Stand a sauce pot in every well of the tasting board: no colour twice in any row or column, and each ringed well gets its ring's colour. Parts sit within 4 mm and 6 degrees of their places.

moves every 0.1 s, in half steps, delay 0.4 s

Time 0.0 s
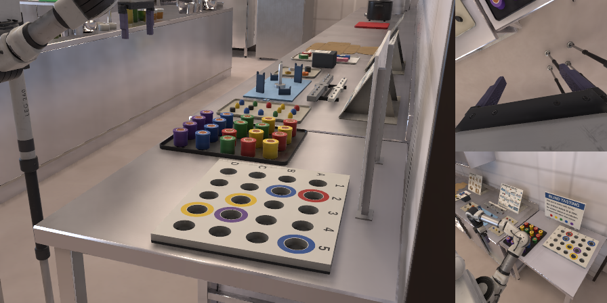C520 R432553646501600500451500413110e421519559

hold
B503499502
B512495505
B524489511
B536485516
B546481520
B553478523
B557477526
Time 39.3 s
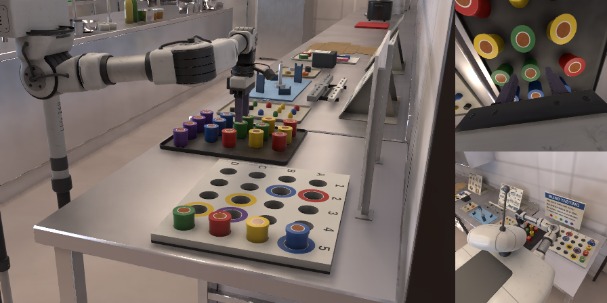C520 R512608611500600500470500405056e482554526

hold
R502500500500500500460
R500500500500500500490
R500496500500500500490
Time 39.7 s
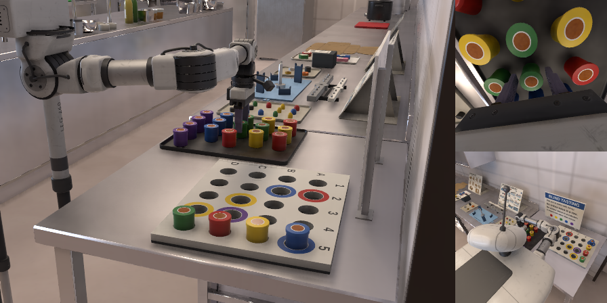C520 R512617611500600500470500405048e482557526

R500478500500500500490
R500456500
R501436492500502500500e495478491
R504426478
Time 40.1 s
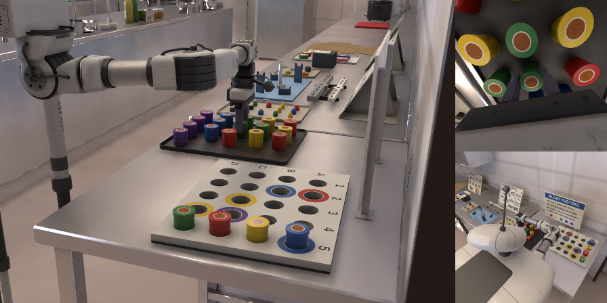C520 R512616611500600500470500405041e482557526

R512440445500504500500
R517464411
R517486391
R518496387500504500500
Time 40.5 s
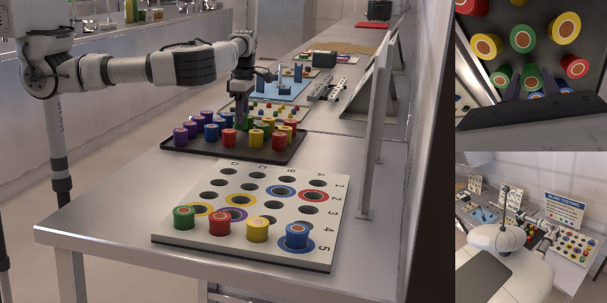C520 R512606610500600500469500405041e481552525

R519500389
R519500389500502502500
R519500389500504502500
R519500389
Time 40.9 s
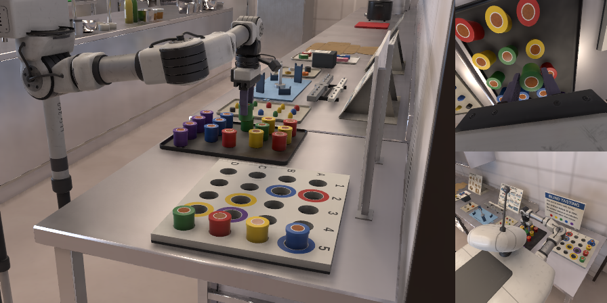C520 R516599591500600500467500406041e474550508

R519500389
R519502389498502500500
R519502389500504500500
R517500389500504500500
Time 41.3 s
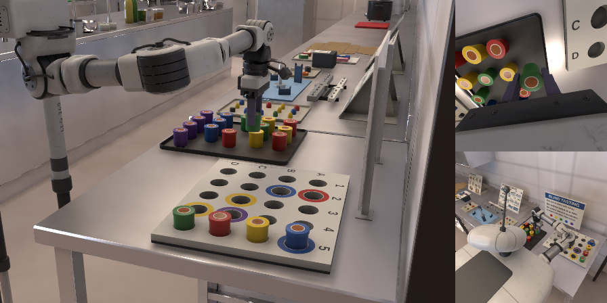C520 R520599567500600501464501407041e465551493

R517500389
R519500389498504500500
R519500389
R520500387500502500500
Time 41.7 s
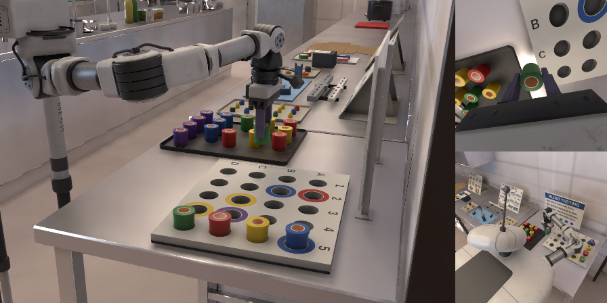C520 R524599542500600501463501407041e455552482

R519502389500504500500
R519502389
R517500389498502498500
R517500389498502498500
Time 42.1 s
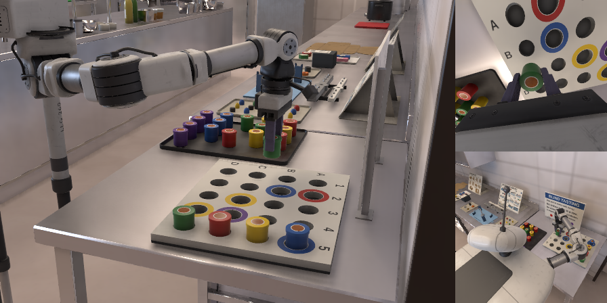C520 R528599518500600500461500408041e448553476

R520500387498504500500
R519502389
R519506397500502500500
R515512409500504500500
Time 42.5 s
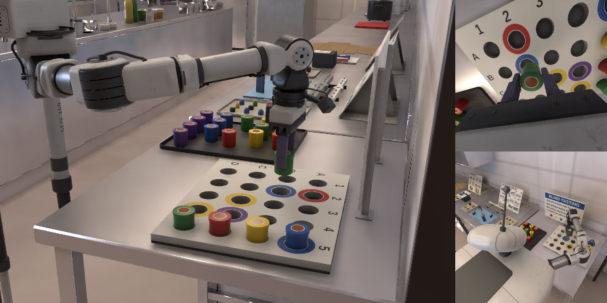C520 R532599494500600501459501409041e444553473

R510522439
R507530467498502498500
R505532488
R502528498
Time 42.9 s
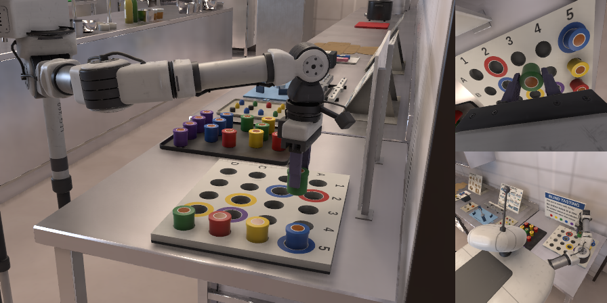C520 R536600471499600501457501410041e447554475

R500516500
hold
hold
hold
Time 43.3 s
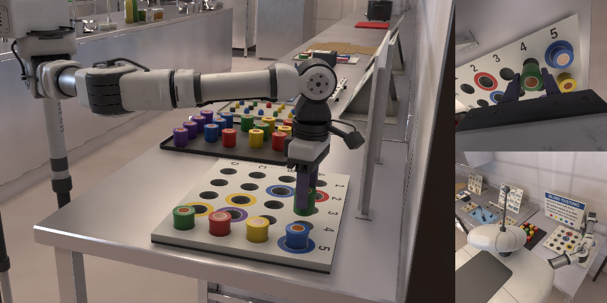C520 R537607464500600501456501410041e448557475

R500516502
R500530502
R500538502
R500534502500500500514
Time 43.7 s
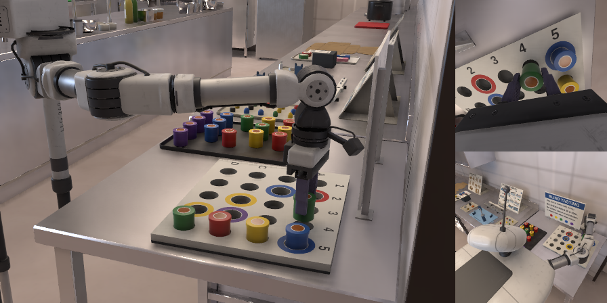C520 R537608464500600501455501410041e448558475

R500520500
hold
hold
hold
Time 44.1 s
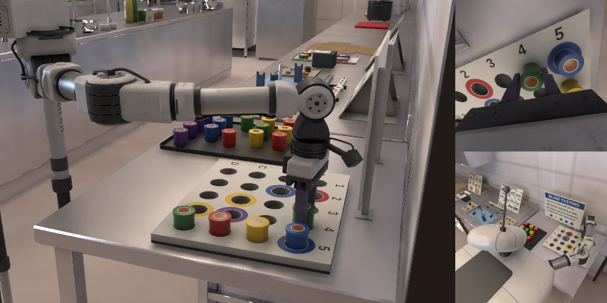C520 R537615464500600501455501410041e447561475

hold
hold
hold
R500476502
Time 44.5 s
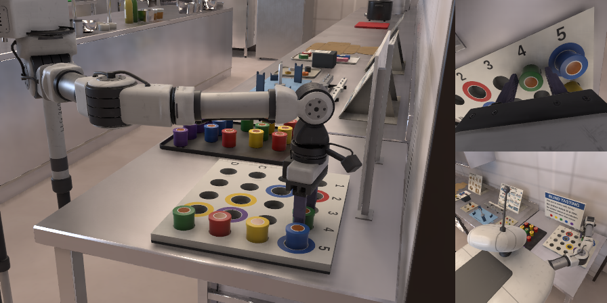C520 R537616464500600501455501410055e447561475

R499452508
R500448536500494500500
R501460566500486500500
R503478591500482500500
R501492605500480500500e510500505
R501498611500482500500e511506507
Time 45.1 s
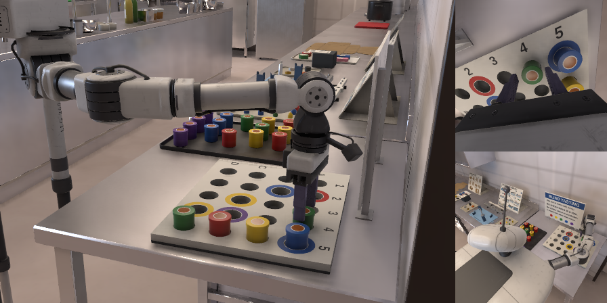C520 R537608468500600501457501410055e447558475

R501500611500482500500
R501500611500482502500
R501502611502482502500
R503500609502482500500
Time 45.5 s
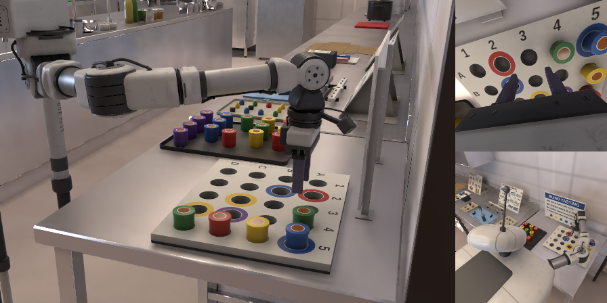C520 R537605492501600500471500404055e448557476

R501498609502482500500
R501498611500480500500
R501500611500482500500
R503500609500482500500
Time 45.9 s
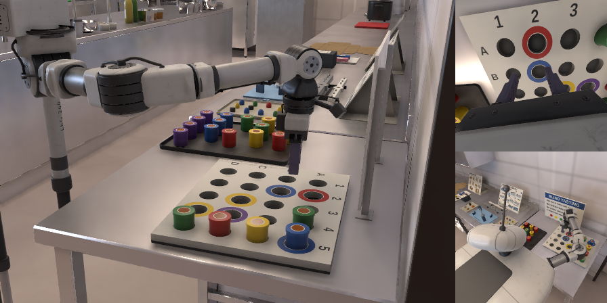C520 R538605516500600500485500401055e454557480

R503500609500482500500
R501500609502482500500
R501500609502482500500
R501500609500482500500
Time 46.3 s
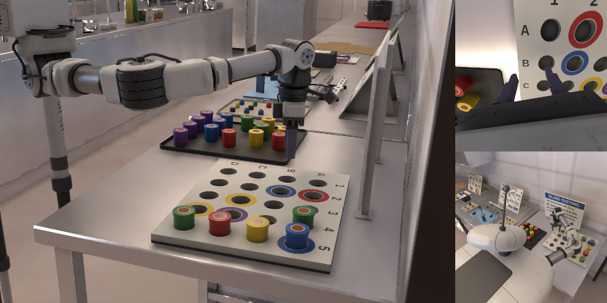C520 R538605540500600500499500400055e462556489

R501500609500482500500
R502500603500482500500
R503500593500482500500
R501500570500482498500
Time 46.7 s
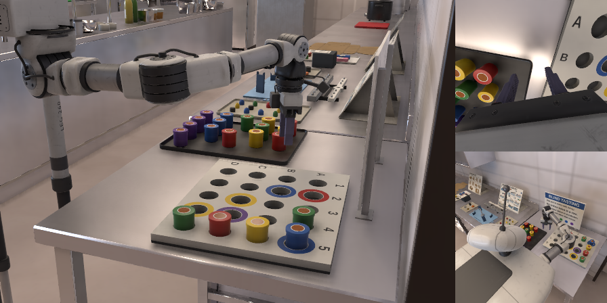C520 R538605564500600500513500401055e471555501

R501502548500482498500
R502512524502488500500
R499520508
R500516500
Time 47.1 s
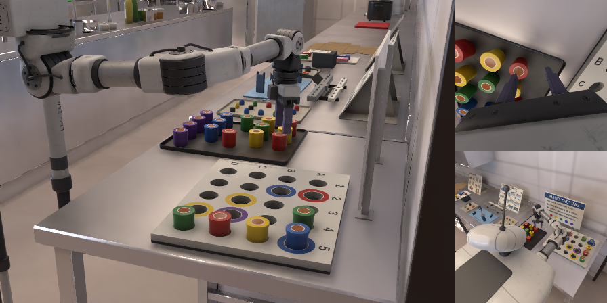C520 R538605581500600500524500403055e478555514

hold
hold
hold
R500526502
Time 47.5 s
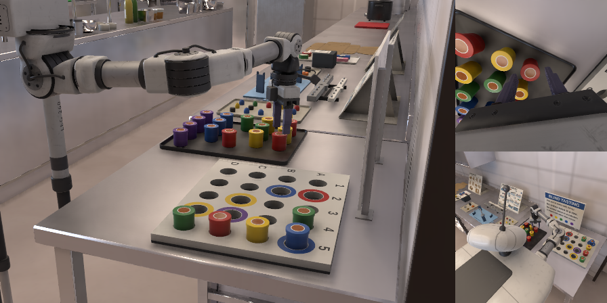C520 R539608584500600500529500404055e479557516

R500550502500500500461e502532500
R500544502
R502524500
R500508500
hold
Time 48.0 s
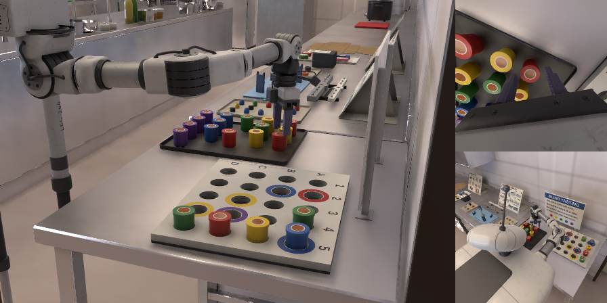C520 R539612584500600500529500404055e479560516

hold
R500506500498500500490
R500506500498500500490
R500502500500500500490
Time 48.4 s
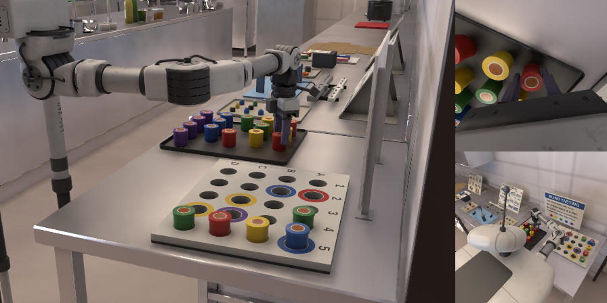C520 R539616584500600500529500404041e479561516

R500486500
R500464498500502500500
R499436494500506500500
R498424484500510500500
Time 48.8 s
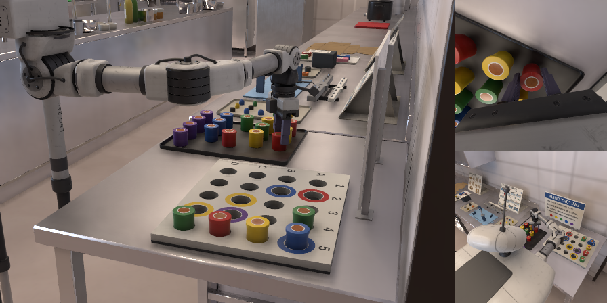C520 R539616584500600500529500404041e479561516

R493438453500514500500
R488460420500514500500
R484480402500514502500
R483492396500514502500
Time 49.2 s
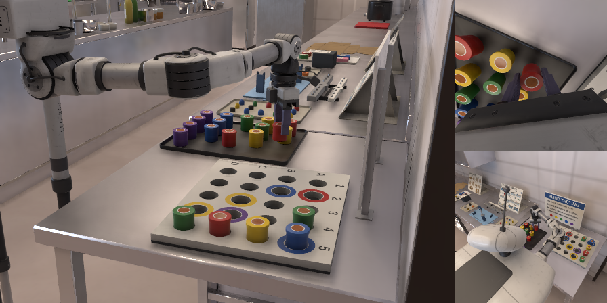C520 R538603581500600500524500403041e478555515

R483500396500512500500
R483500396500512500500
R483500396500514500500
R483500396500514502500
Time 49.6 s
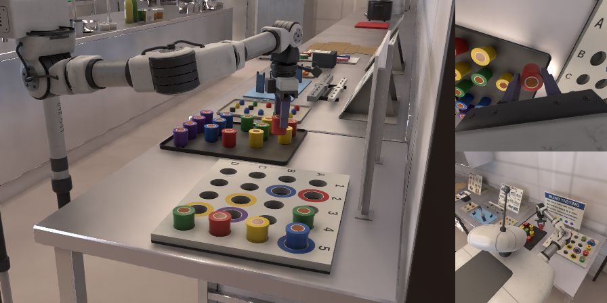C520 R535599563500600500515500401041e471553501

R483500396500514502500
R482500398500514500500
R483500396500514500500e450506455
R485500396498512500500e450510459
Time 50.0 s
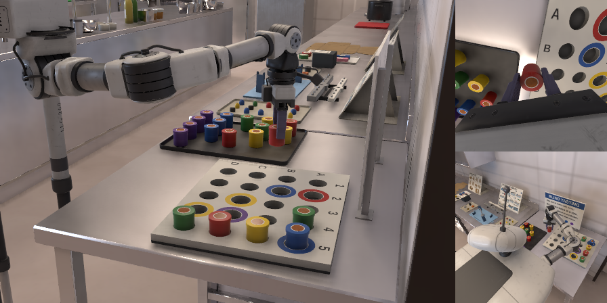C520 R531599540500600500505500400041e460553486

R485500396498512500500
R483500396500514500500
R483498396500514500500
R483500396500514500500
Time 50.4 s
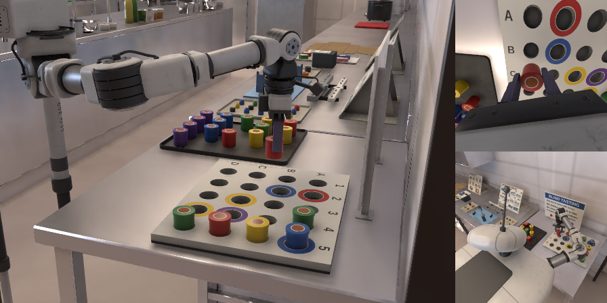C520 R528599517500600500495500400041e448554476

R483500396500514500500
R484502398500512500500
R486506404498512500500
R484514416498514502500
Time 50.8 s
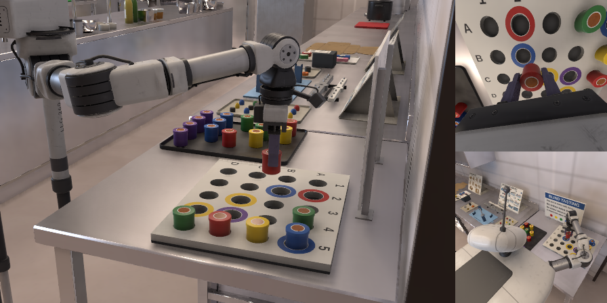C520 R524599495500600500485500401041e438555469

R490522443500514500500
R495528467500512500500
R499530488498508500500
R498526498
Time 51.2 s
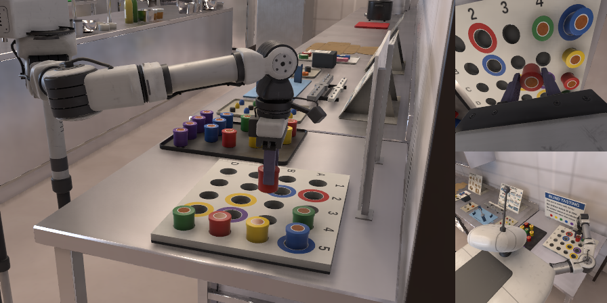C520 R520600474500600500475500403041e431555466

R500516500
hold
R500500500
hold
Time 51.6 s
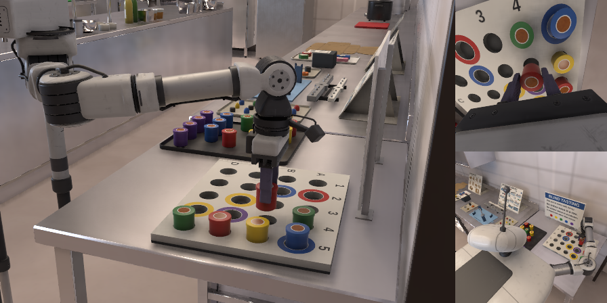C520 R520606470500600500469500405041e430558465

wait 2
R502510500
R504520500
R502526500
R500528500
R500526500
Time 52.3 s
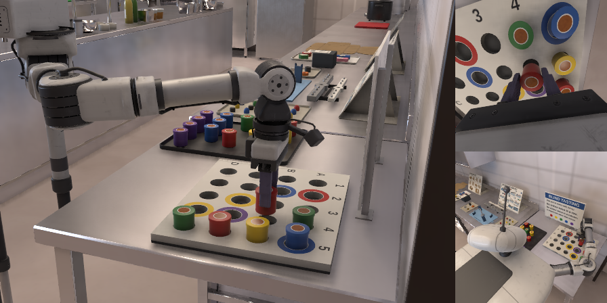C520 R520607470500600500469500405041e430559465

R500522500500500500514
R500512500
hold
hold
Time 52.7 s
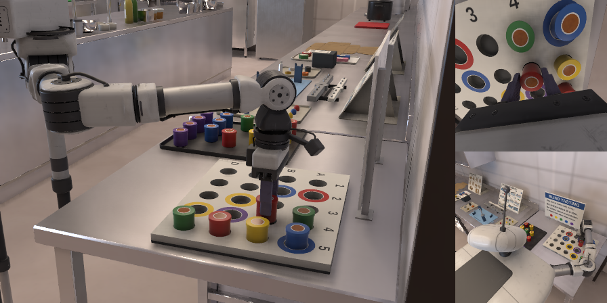C520 R520613470500600500469500405041e430562465

hold
hold
R498476504
R495454512
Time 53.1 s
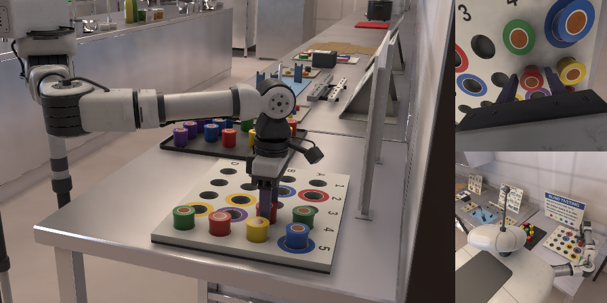C520 R520615470500600500469500405055e430563465

R484452537
R473466566
R465482585
R460494594e486504495
R458500600
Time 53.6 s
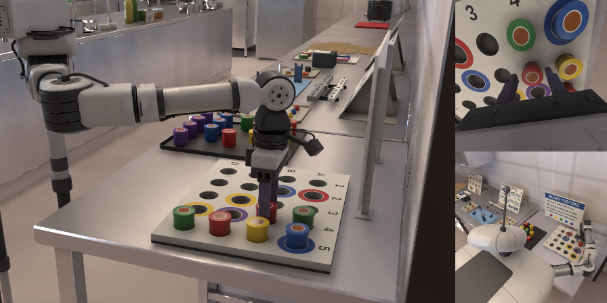C520 R519609472500600500469500405055e429559465

R459500602
R459498602
R457500602
R458500600
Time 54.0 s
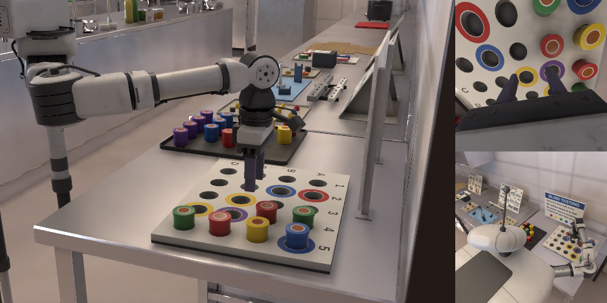C520 R512606490500600499469499405055e426559463

R460500600
R460500600
R458500600
R458500600
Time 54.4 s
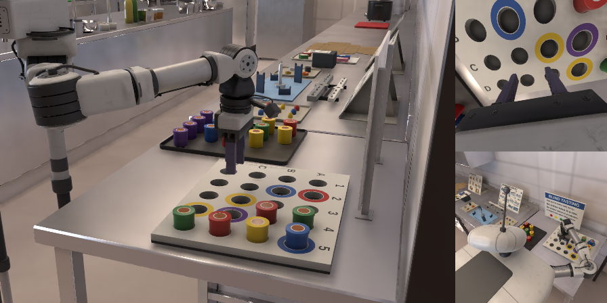C520 R502606512500600499469499405055e427558464

R458500600
R458498600
R458498600
R460500598e566498545
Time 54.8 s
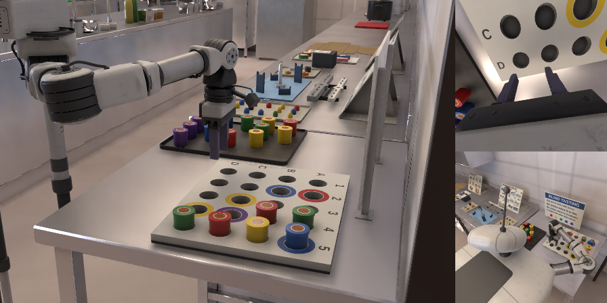C520 R492606537500600499469499405055e435556468

R460500598e567496549
R458500598
R458500598
R460500592
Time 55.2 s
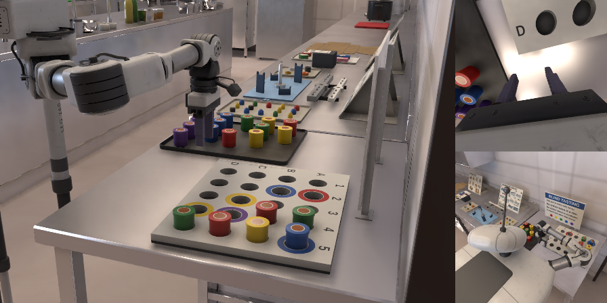C520 R483606558500600499469499405055e448554476

R465500583
R473500566
R481502544
R490512523
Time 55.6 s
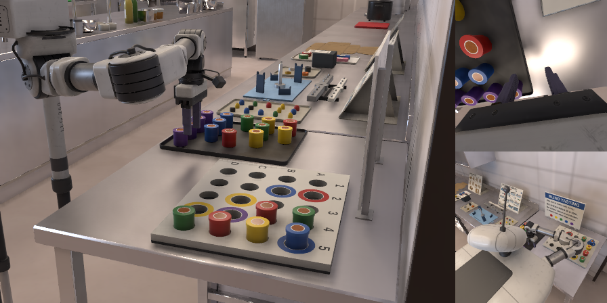C520 R475606577500600499469499405055e463551490

R497520508
R500514500
hold
R500500500
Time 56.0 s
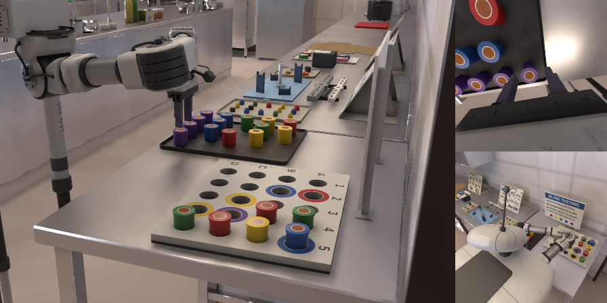C520 R470607590500600500469500405055e469549500

hold
R500502500
R496506504
R489512505
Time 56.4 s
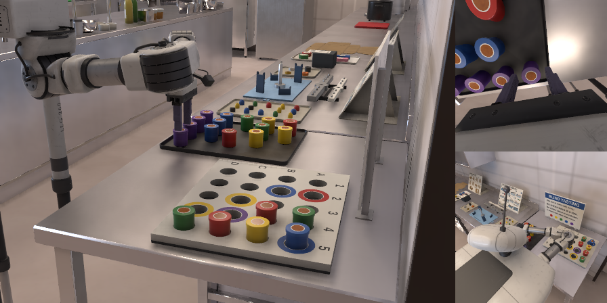C520 R470609590500600500469500405055e470550500

R492526503
R498536502500500502461
R500530500
R500518500
R500508500
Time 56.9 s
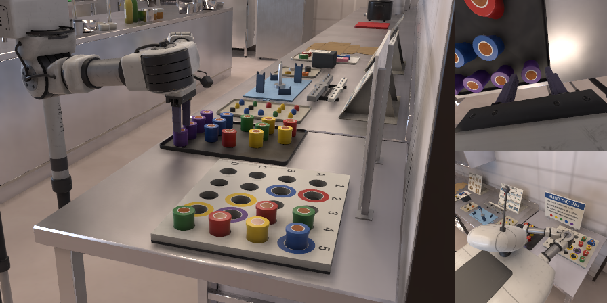C520 R469611591500600500469500405055e470552500

hold
hold
R500504500500500500490
R500504500500500500490
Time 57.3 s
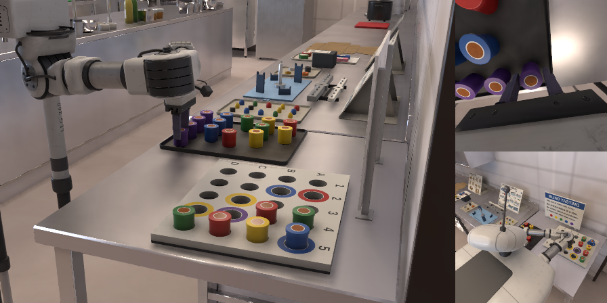C520 R469616591499600500469500405042e471554500

R500492500500500500490
R500474500
R502448496
R503428490
R509430467
R521452432
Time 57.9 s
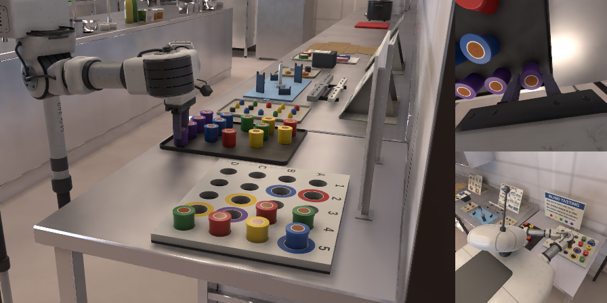C520 R469614591499600500469500405041e470553500

R530474407500500500500
R531490397
R531500397
R533502395
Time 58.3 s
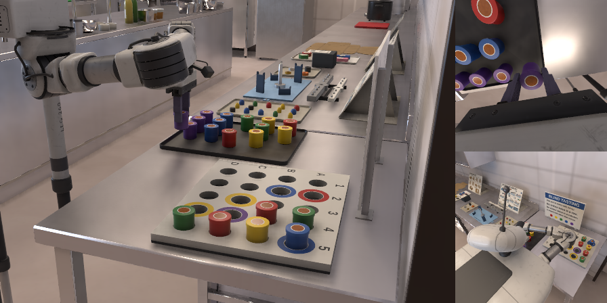C520 R471600583500600500469500405041e464547493

R533500395
R531500395
R531500397
R531500397e427492464
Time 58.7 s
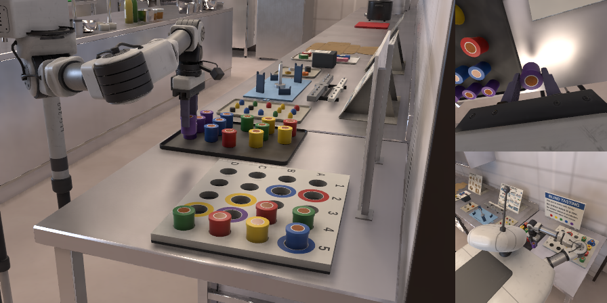C520 R478599560499600500469500405041e447552476

R533500395500500498500e427480470
R533500395e436496475
R533502395
R533502397
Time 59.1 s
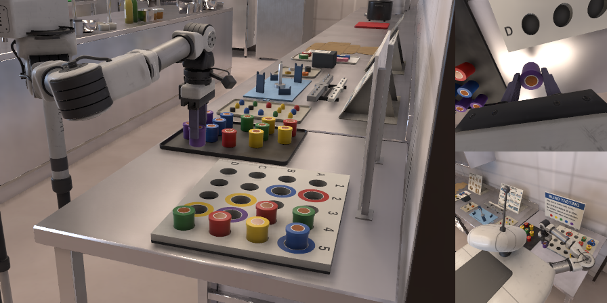C520 R484599538499600500469500405041e431554466

R531500397
R531500397
R533500395
R533500395
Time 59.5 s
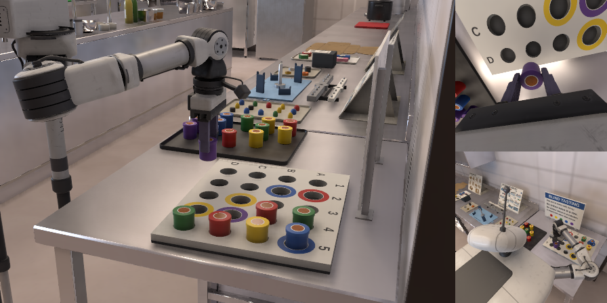C520 R492599512500600501469501405041e419555462

R530504401
R528510406
R523518428
R515528455498500500500
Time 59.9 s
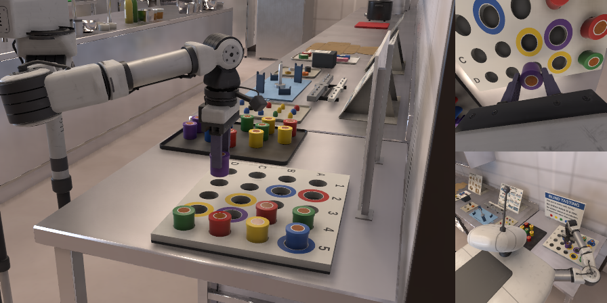C520 R499599489500600501469501405041e415556460

R508532481
R505530494
R502520500
hold
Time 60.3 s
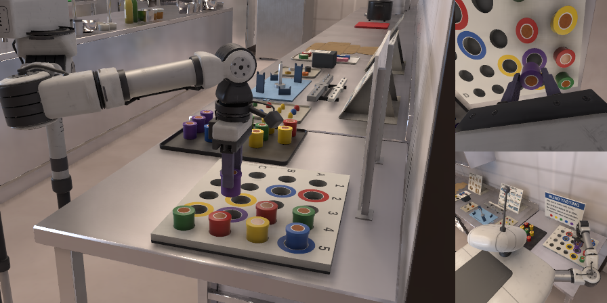C520 R503603476500600501469500405041e415558460

hold
hold
R498510502
R496520502
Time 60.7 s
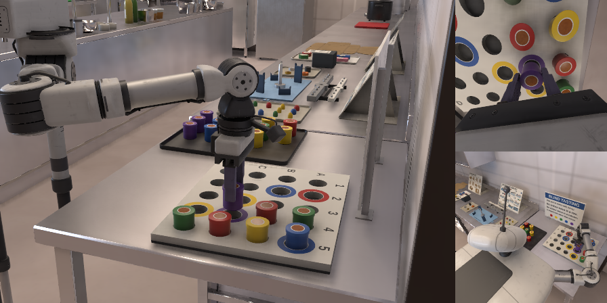C520 R503608475500600500469500405041e415560460

R496526502
R498526500
R500524500
R500520500500500500514
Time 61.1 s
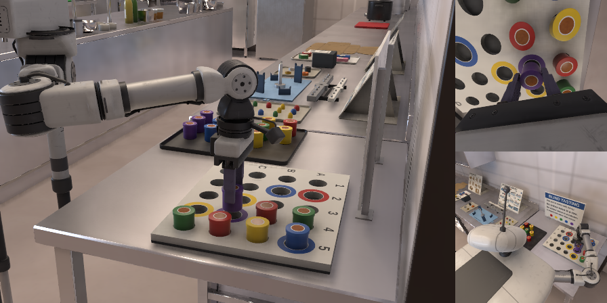C520 R503610475500600500469500405041e414561460

R500512500
hold
hold
hold
